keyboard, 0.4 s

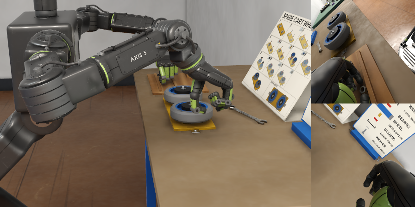R 123 388 1111, 0 100 0, 93 0 36, 13, tips 18 27 107, 17 67 107, 7 43 74, -10 40 66, -22 39 59. L 17 513 1816, 0 100 -4, -13 4 99, 11, tips 17 -29 106, 18 -66 108, 6 -44 75, -10 -40 66, -22 -39 59. Base. Camera 508, -1 31 95, 100 2 0

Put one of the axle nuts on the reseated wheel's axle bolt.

L> x7 thumb 0 -4 1 index 1 5 0
